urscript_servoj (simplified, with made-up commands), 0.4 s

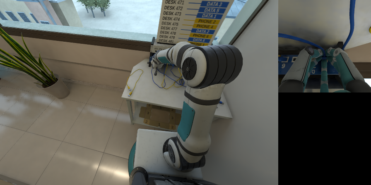R joints -13 22 104 -44 19 22, 736 96 73, 67 -8 -74, 66 51 55, 16, tips 0 -15 144, 12 -4 146, 7 8 146, -14 17 145, -12 -6 146. Torso joints 479. Base. Camera 15 194 616, 58 5 -81, 9 -100 0
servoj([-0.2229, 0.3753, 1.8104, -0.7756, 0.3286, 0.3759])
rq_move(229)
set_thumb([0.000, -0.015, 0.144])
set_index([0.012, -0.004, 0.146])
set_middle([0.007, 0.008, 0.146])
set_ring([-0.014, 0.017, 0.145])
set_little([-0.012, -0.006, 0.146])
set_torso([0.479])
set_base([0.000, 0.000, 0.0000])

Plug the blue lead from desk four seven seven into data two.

servoj([-0.2183, 0.4043, 1.7822, -0.8431, 0.3162, 0.4339])
rq_move(253)
set_thumb([0.000, -0.003, 0.137])
set_index([-0.010, 0.003, 0.131])
set_middle([-0.007, -0.009, 0.130])
set_ring([-0.002, 0.003, 0.134])
set_little([0.010, 0.003, 0.131])
set_base([0.000, 0.000, 0.0006])
